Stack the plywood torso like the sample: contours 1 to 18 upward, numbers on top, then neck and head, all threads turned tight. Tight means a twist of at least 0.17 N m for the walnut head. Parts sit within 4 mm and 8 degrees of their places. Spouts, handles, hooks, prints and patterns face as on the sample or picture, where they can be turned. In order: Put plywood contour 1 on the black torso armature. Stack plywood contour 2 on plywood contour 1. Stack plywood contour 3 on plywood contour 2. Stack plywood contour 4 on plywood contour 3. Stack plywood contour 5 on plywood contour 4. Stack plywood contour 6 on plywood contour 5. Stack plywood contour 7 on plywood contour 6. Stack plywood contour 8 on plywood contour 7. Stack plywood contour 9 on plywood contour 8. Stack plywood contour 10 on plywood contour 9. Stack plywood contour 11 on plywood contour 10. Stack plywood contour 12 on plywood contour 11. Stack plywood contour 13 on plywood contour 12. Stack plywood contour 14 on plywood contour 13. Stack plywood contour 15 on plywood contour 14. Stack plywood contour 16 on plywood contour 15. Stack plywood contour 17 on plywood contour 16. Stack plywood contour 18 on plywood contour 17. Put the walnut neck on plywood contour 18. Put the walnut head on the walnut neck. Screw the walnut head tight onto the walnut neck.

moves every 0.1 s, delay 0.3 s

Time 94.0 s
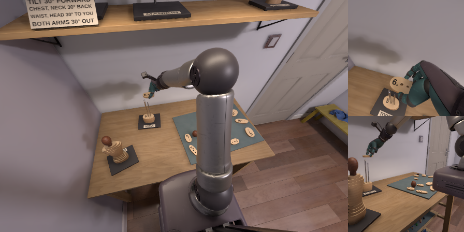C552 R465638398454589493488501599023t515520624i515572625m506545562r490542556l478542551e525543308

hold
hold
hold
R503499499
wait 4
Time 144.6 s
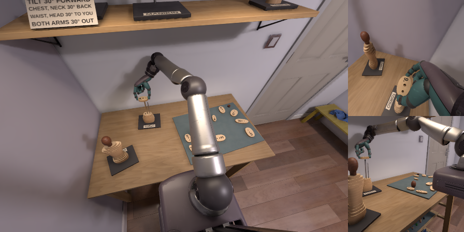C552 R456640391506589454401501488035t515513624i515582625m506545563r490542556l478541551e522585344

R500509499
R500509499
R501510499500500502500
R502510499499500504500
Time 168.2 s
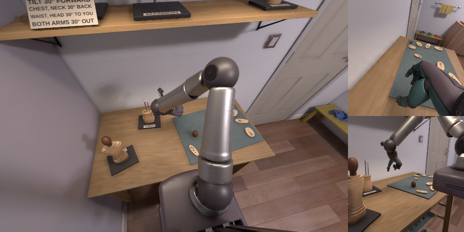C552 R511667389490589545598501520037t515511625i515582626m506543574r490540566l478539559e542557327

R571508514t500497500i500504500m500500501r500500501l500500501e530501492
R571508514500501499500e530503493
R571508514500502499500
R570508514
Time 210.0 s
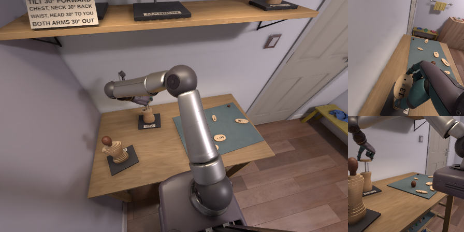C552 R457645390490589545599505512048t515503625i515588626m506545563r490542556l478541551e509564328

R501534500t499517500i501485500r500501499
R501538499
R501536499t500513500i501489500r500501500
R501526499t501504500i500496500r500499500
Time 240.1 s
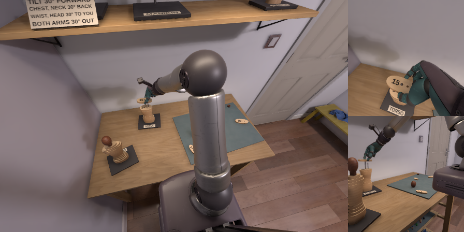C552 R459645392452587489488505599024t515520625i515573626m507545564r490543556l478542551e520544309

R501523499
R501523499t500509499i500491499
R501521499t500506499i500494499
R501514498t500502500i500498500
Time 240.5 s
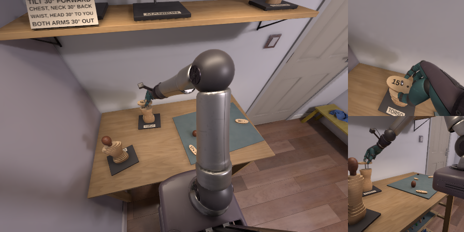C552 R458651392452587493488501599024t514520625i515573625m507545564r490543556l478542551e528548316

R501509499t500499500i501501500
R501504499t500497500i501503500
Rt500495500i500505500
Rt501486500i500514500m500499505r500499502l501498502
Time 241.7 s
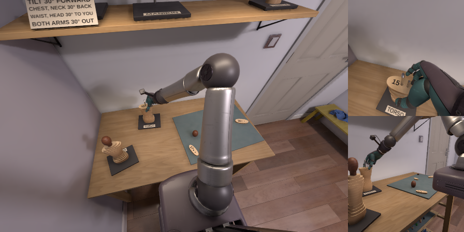C552 R458658391451587493488501599045t515506625i515587626m507544573r490541562l478539555e534552322

R525478505r500500501l500500501
R535471507e500480474
R547476507e512484478
R557487505t500503500i500495500e527491485
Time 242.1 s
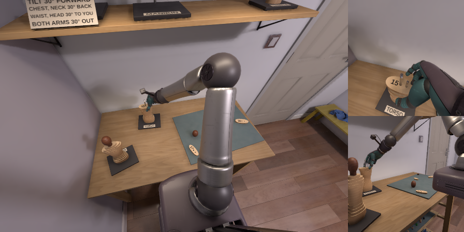C552 R460657392451587493488501599044t515506625i515587626m507543574r490540565l479539559e534551321

R565500503500501500500t500510500i500491500e543499493
R569509500i500496500e551505497
R571514499500501500500t500502500i500495500e554509498
R571517497500502500500t500502500e554511498
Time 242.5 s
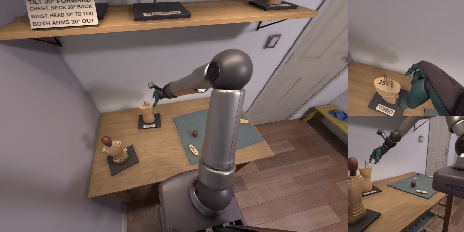C552 R475649394452587494488501599042t515507625i515585626m507543574r490540566l479539560e541546314

R570519497t500498500i500498500e551513496
R570519496500502500500t500506499i500494499m500500499r500500499l500500499e548513494
R570520496500502500500t500501499i500497499m499500500r499500500l501500500e543514493
R570520496500502499500t500509499i500491499m500500499r500500499l500500499e539513492
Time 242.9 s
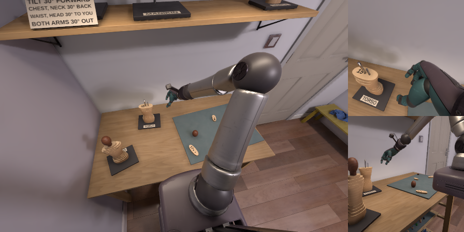C552 R497654394452587494490501599032t515514625i515578626m507543574r490540566l479539560e558549313

R569519496501503499500t500499500i500503500m500500501r500500501l500500501e535513492
R570519496e532513492
R570518496500503499500e529513492
R570518496500503500500e526513493
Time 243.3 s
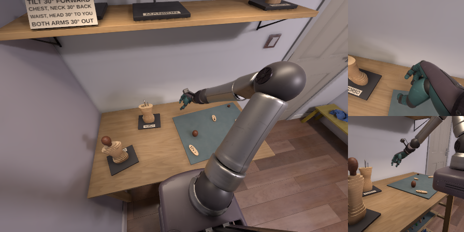C552 R517660394452587495492501600027t515517624i515574625m506543574r490540566l479539559e568552311

R570516496500503499500e524513493
R570515496500503499500e523513494
R571514496500503499500e522514495
R571514496500503499500e521515496
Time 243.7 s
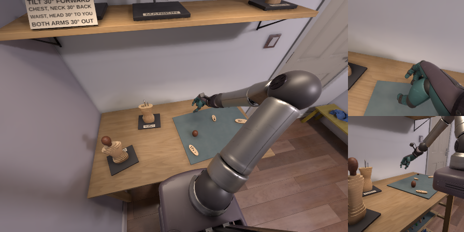C552 R542666393452588497495500600029t515516624i515578625m506543574r490540566l479539560e580558308

R571513495500503499500e520516497
R571511496500503499500e519517497
R571510496500503499500e519518498
R572509496e519520499
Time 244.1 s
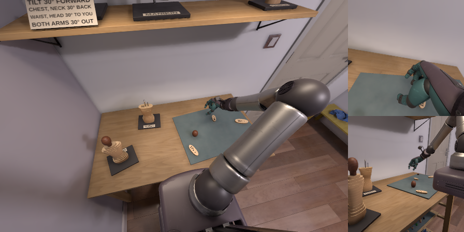C552 R562671392453588499498500600030t515516624i515578625m506543574r490540566l479539560e585561307

R571508496500503499500e519522500
R571508495e519524501
R571508496500503500500e519527502
R572508496500503499500e519530503
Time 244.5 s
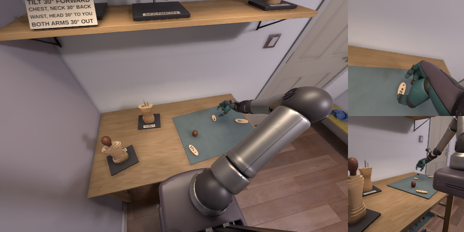C552 R587675392453588500502500600030t515516624i515578625m506543574r490540566l479539560e593568306

R571508496e520534503
R570509496501502499500e520538504
R569512496501502499500
R565516496
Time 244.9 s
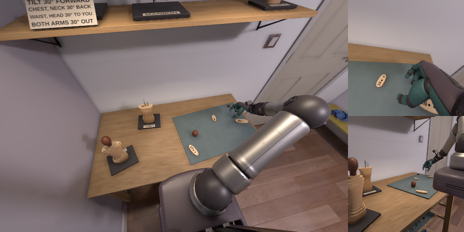C552 R607677391454589502504501600030t515516624i515578625m506543574r490540566l479539560e597575306

R550518497
R532518498500501500500
R516514499
R506510499
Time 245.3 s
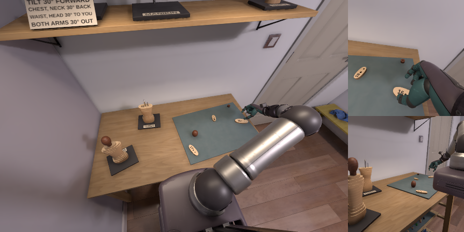C552 R630681390454589503506500600030t515516624i515578625m506543574r490540566l479539560e603588308

hold
hold
hold
hold
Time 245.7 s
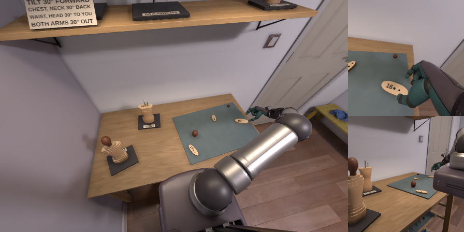C552 R638686390454589503507500600030t515516624i515578625m506543574r490540566l479539560e606598309

hold
hold
R498499499
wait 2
R498499499
hold
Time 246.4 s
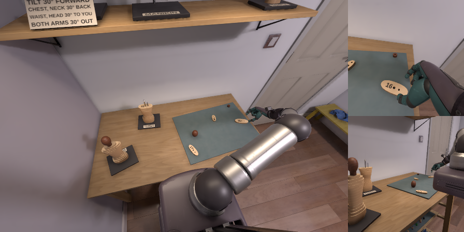C552 R638687390454589503507500600030t515516624i515578625m506543574r490540566l479539560e606598309

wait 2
R493506499
R487513499
R484519500
R485520500
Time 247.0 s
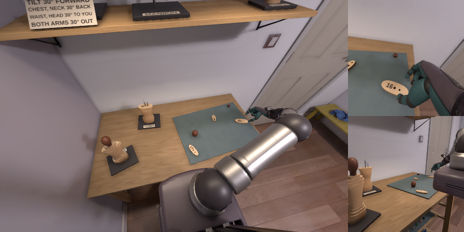C552 R638687390454589503507500600030t515516624i515578625m506543574r490540566l479539560e606598309

R488520500
R492517499t500506500i500495500
R496514499t500512500i500489500
R498509499
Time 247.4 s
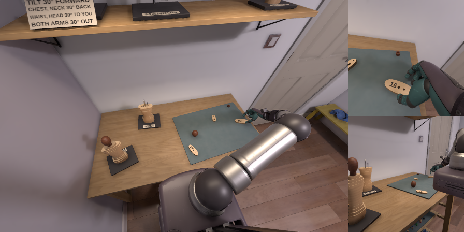C552 R633693390454589503507500600030t515516624i515578625m506543574r490540566l479539560e606599309

R499506499t500503500i500498500m500500499r500500499l500500499
Rt500507498i500495499m500500498r500500498l500500498
Rt501514496i502488497m500500497r500500497l501500497
Rt501516496i502485497m500500497r500500497
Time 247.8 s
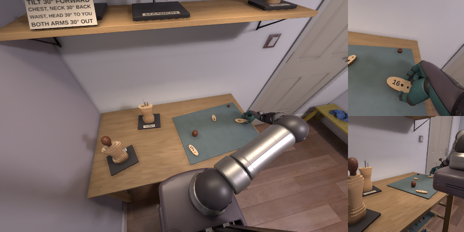C552 R632697390454589503507500600019t515523625i515571625m506543574r490540566l479539560e607601310

Rt500517496i502484496m500500497r500500497l501501497
R499499499m500500497r500500497
R499496499m500500497r500500497l500500498
R499490499m500500497r500500497l500500498
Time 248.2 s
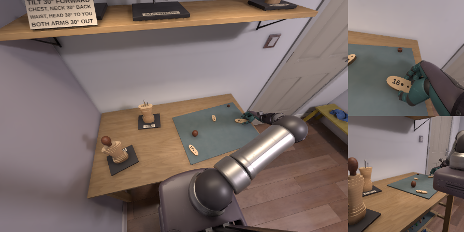C552 R632698390454589503507500600018t516524624i516570625m506544571r490540563l479539557e607602310

R499481499t500514497i501487497m500500497l500500498
R499475499t501509499i501492499m500500497r500501497l500501498
R500479499t501507499i500494499m500500497l500501498
R500487499m500501498
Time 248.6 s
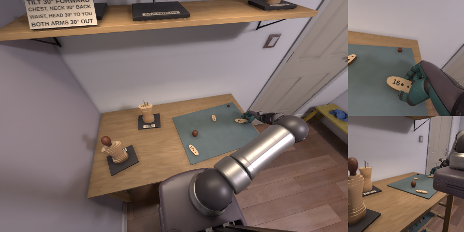C552 R632697390454589503507500600018t515524624i516570625m506544568r490540560l479540555e606601310

Rr499501499l500501499
Rm500501499
R499498499
hold
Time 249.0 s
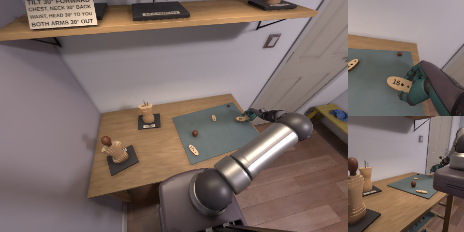C552 R632691390454589503507500600019t515524624i515571625m506544564r491541557l478541552e606596309

R498498499
R496492499
R490485500
R476474501
R460466501
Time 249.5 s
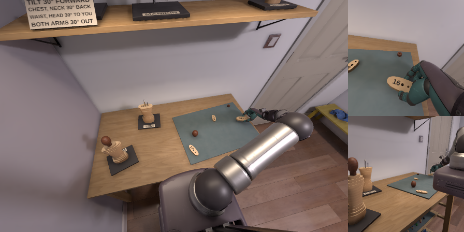C552 R632691390454589503507500600019t515524624i515571625m506545563r490541557l478541552e606596309

R447463502500499500500
R439464502500498500500
R434468503t500508498i501491498r500502499
R432471503500497500500t501510498i502489498
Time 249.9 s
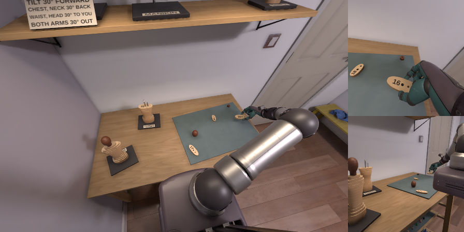C552 R624683391454589503507500600019t515524624i515571625m506545563r490541557l478541552e601583307

R431473503t501512497i502487497l500500499
R431475503500497501500t501514497i502486497
R430476503500497501500t501512497i502488497m500500499
R430477503500497501500t500510498i501490498
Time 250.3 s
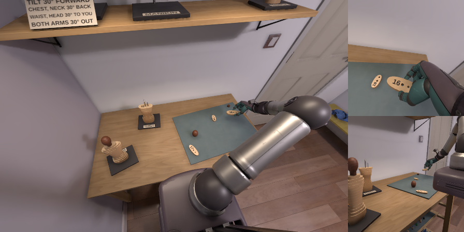C552 R604673392454589502505500600019t515524624i515571625m506545563r490543556l478541552e594569305

R429477503500497501500t500508498i501491498e470472500
R429478503500497501500t500507499i500493499
R429478503500497501500t501507499m500500501
R429478503500497500500
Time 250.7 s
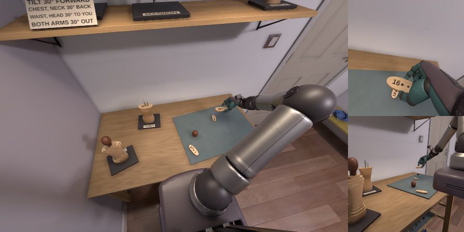C552 R581665393454589501502500600019t515524624i515571625m506545563r490543556l478541551e585560304

R430478502500497500500l501500501
R430478503500497501500
R430479503500497501500
R430479503500497501500
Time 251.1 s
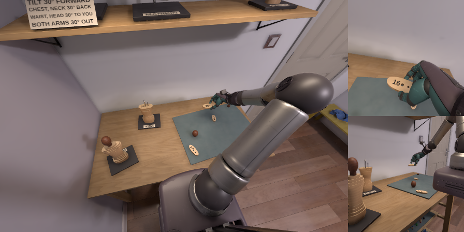C552 R562660395453588500499500600020t515523624i515571625m506545563r490543556l478541551e578554305

R429479503500497500500
R429478503500497500500
R429479503500497501500
R430479503
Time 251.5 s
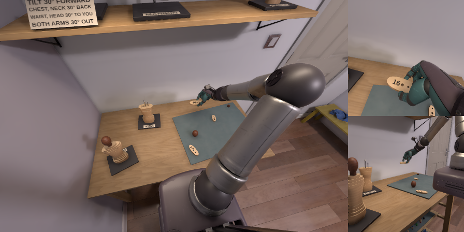C552 R540653396453588498496500600020t515523624i515571625m506545563r490543556l478541551e569549305

R430480503501498501500
R430480503501497500500
R429481503
R429482503500498501500
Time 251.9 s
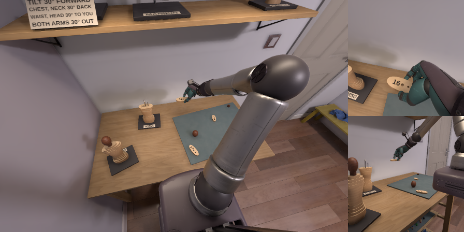C552 R514646397452588496493501600020t515523624i515571625m506545563r490543556l478541551e555544306

R428484503500498501500
R429486502500498501500
R432491500
R438495497
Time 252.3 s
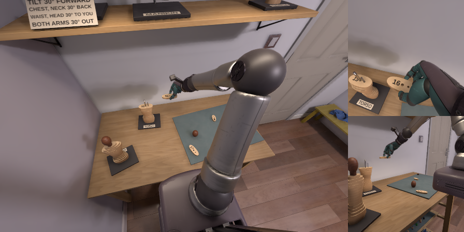C552 R495641398452588495490500600020t515523624i515571625m506545563r490543556l478541551e545543307

R452499495
R467501494
R483501495
R493500497
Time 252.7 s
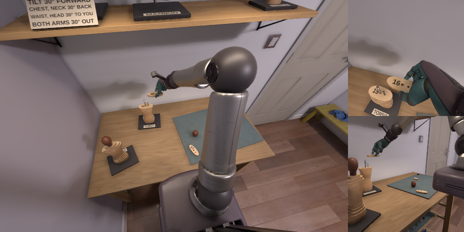C552 R471638399452587494488501599020t515523624i515571625m506545563r490543556l478541551e530543309

hold
hold
hold
hold
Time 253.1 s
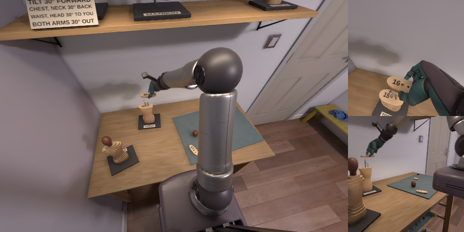C552 R464638397452587494488500599020t515523624i515571625m506545563r490543556l478541551e527543309

hold
R502499499
R502499499500499500500
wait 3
R498500496
R495500493t499507499
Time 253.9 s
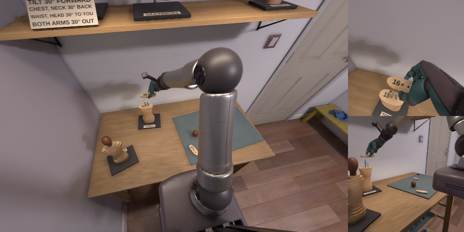C552 R464638397452587494488500599020t515523624i515571625m506545563r490543556l478541551e527543309

R490501489
R487501487500501500500
R487502487
R489503488
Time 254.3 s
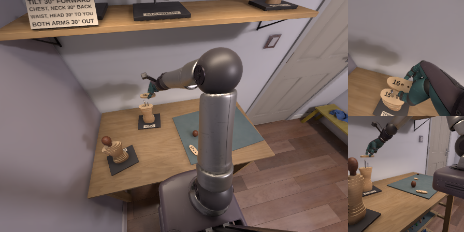C552 R463638396452587494488500599020t514523624i515571625m506545563r490543556l478541551e527543308

R492504491
R495506494499500500500
R498507497498500500500t502507499
R500508499497500500500
